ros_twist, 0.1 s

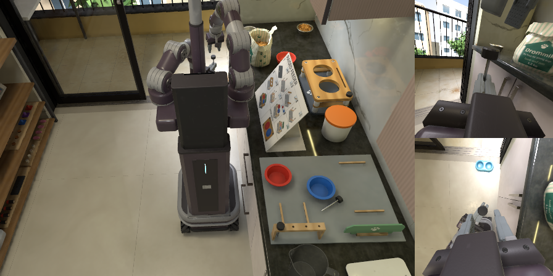R 516 -79 110, 24 6 -97, 25 -97 0, 46. L 522 -75 -13, 87 -50 1, -50 -87 2, 5. Base. Camera -1129 -33 1260, 64 1 -77, -3 -100 -4

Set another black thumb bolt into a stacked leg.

right_twist: {linear: {x: 0.000, y: 0.000, z: 0.000}, angular: {x: 0.00, y: 0.00, z: 0.00}}
right_gripper: {position: 0.046}
left_twist: {linear: {x: -0.003, y: -0.001, z: 0.001}, angular: {x: 0.00, y: 0.00, z: 0.00}}
left_gripper: {position: 0.000}
cmd_vel: {linear: {x: 0.000, y: 0.000}, angular: {z: 0.00}}
